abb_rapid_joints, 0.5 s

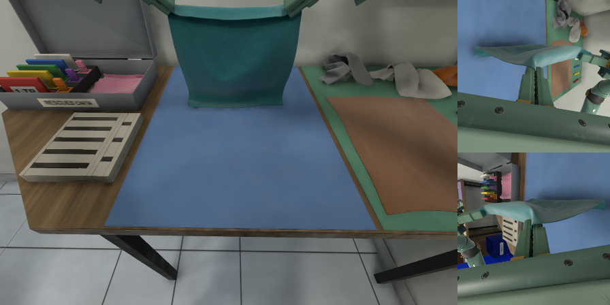R joints 125 36 -60 81 -101 92 13, 697 -107 219, 29 70 -65, 28 -71 -64, 2. L joints 124 36 -59 83 -101 92 14, 692 103 224, 29 -71 -64, -29 -70 65, 2. Torso joints 37. Base. Head 0 49. Camera 307 0 295, 66 0 -75, 0 -100 0
T_ROB_R: MoveAbsJ [124.5,36.2,-60.0,81.3,-100.9,92.1,13.0], vmax, fine, tool0;
T_ROB_R: g_MoveTo 1.9;
T_ROB_L: MoveAbsJ [124.1,36.2,-58.9,82.6,-101.2,92.0,13.9], vmax, fine, tool0;
T_ROB_L: g_MoveTo 1.9;
Set_torso [37.2];
Set_base [0.0,0.0,0.0];
Set_head [0.0,48.8];

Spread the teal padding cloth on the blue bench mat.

T_ROB_R: MoveAbsJ [116.8,42.8,-58.6,96.3,-98.4,91.2,23.6], vmax, fine, tool0;
T_ROB_R: g_MoveTo 0.0;
T_ROB_L: MoveAbsJ [116.2,42.7,-57.4,97.2,-98.7,91.1,24.3], vmax, fine, tool0;
T_ROB_L: g_MoveTo 0.0;
Set_base [0.0,-0.2,0.0];
Set_head [0.0,48.7];
